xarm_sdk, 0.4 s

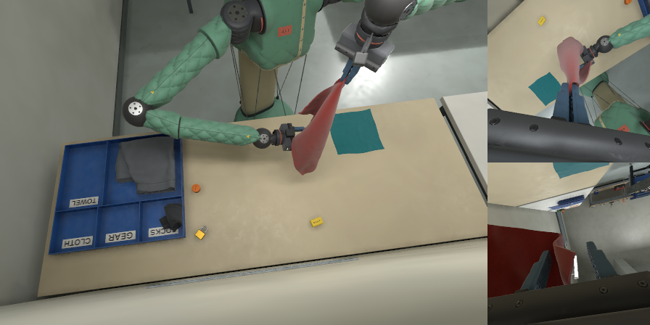R 593 -160 244, 34 93 -14, -94 34 0, 56. L 650 -190 692, 1 -6 -100, -92 -38 1, 3. Base. Camera 942 -627 1237, -34 15 -93, 45 89 -2
right.set_servo_cartesian([593.2, -159.8, 244.1, 179.7, 81.9, -110.4])
right.set_gripper_position(432)
left.set_servo_cartesian([650.5, -189.6, 692.1, 179.2, -3.3, -67.4])
left.set_gripper_position(21)
base.move(0.0, 0.0, 0.0)

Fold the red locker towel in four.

right.set_servo_cartesian([593.6, -159.8, 244.0, 178.7, 81.9, -111.4])
right.set_gripper_position(0)
left.set_servo_cartesian([650.5, -189.6, 692.3, 179.2, -3.3, -67.6])
left.set_gripper_position(0)
